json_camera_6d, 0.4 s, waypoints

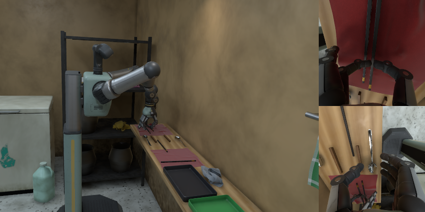R -78 145 1896, -7 97 23, -95 1 -31, 40, tips 0 -29 145, 23 28 147, 0 28 147, -23 28 147. L -82 174 2188, -17 97 19, 93 9 37, 2, tips 0 12 128, 23 -82 143, 0 -8 130, -23 -92 138. Base. Camera 691, 6 -97 -23
{"right": {"position": [-0.078, 0.145, 1.896], "rotation": [0.306, 0.240, -0.921, -0.950, 0.006, -0.314], "gripper": 0.040, "thumb": [0.000, -0.029, 0.145], "index": [0.023, 0.028, 0.147], "middle": [0.000, 0.028, 0.147], "ring": [-0.023, 0.028, 0.147]}, "left": {"position": [-0.082, 0.174, 2.188], "rotation": [-0.340, -0.235, 0.911, 0.926, 0.087, 0.368], "gripper": 0.002, "thumb": [0.000, 0.012, 0.128], "index": [0.023, -0.082, 0.143], "middle": [0.000, -0.008, 0.130], "ring": [-0.023, -0.092, 0.138]}, "base": [0.000, 0.000, 0.000]}

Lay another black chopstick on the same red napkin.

{"right": {"position": [-0.078, 0.145, 1.896], "rotation": [0.306, 0.239, -0.921, -0.950, 0.006, -0.314], "gripper": 0.040, "thumb": [0.000, -0.030, 0.146], "index": [0.023, 0.028, 0.147], "middle": [0.000, 0.028, 0.147], "ring": [-0.023, 0.028, 0.147]}, "left": {"position": [-0.084, 0.183, 2.192], "rotation": [-0.308, -0.235, 0.922, 0.936, 0.098, 0.338], "gripper": 0.000, "thumb": [0.000, 0.009, 0.127], "index": [0.023, -0.082, 0.143], "middle": [0.000, -0.003, 0.127], "ring": [-0.023, -0.092, 0.138]}, "base": [0.000, 0.000, 0.000]}
